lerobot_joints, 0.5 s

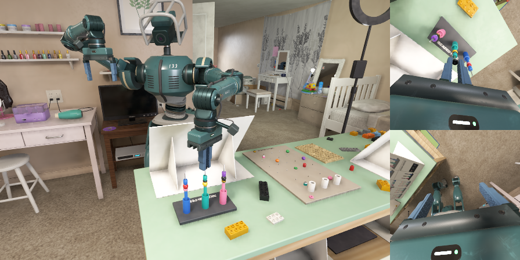R joints 138 43 -107 106 -53 97 -120, 377 -177 404, 0 0 -100, 0 -100 0, 110. L joints 90 31 -92 46 92 -89 -104, 620 318 176, 0 0 -100, 88 -48 0, 14. Torso joints 397. Base. Camera 1187 414 504, -92 -21 -35, -22 98 -1
{"right_j1.pos": 137.8, "right_j2.pos": 43.1, "right_j3.pos": -107.4, "right_j4.pos": 106.5, "right_j5.pos": -52.9, "right_j6.pos": 96.7, "right_j7.pos": -119.8, "right_grip.pos": 100, "left_j1.pos": 90.0, "left_j2.pos": 31.4, "left_j3.pos": -92.2, "left_j4.pos": 45.7, "left_j5.pos": 91.8, "left_j6.pos": -88.6, "left_j7.pos": -104.0, "left_grip.pos": 12, "t1.pos": 397.1, "forward.pos": 0.0, "left.pos": 0.0, "turn_left.pos": 0.0}

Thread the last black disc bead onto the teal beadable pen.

{"right_j1.pos": 137.7, "right_j2.pos": 43.1, "right_j3.pos": -107.5, "right_j4.pos": 106.6, "right_j5.pos": -53.0, "right_j6.pos": 96.5, "right_j7.pos": -119.8, "right_grip.pos": 100, "left_j1.pos": 89.4, "left_j2.pos": 31.3, "left_j3.pos": -92.9, "left_j4.pos": 45.6, "left_j5.pos": 92.1, "left_j6.pos": -87.5, "left_j7.pos": -104.1, "left_grip.pos": 0, "t1.pos": 397.9, "forward.pos": -0.1, "left.pos": 0.1, "turn_left.pos": 0.0}
